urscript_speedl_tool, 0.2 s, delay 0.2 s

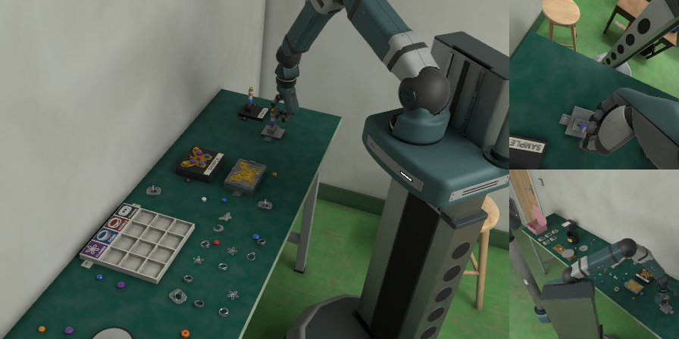R 137 995 1639, -44 80 41, 58 60 -55, 3, tips 12 20 125, 20 36 110, 5 39 105. Base. Camera 1083, 4 60 80, 100 -6 0

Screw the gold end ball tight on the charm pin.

speedl(in_tool([0.000, 0.000, 0.000, 0.00, 0.00, 0.00]), a=5)
rq_move(229)
set_thumb([0.013, -0.070, 0.004])
set_index([0.000, 0.000, 0.000])
set_middle([0.000, -0.001, -0.007])
set_base([0.000, 0.000, 0.00])
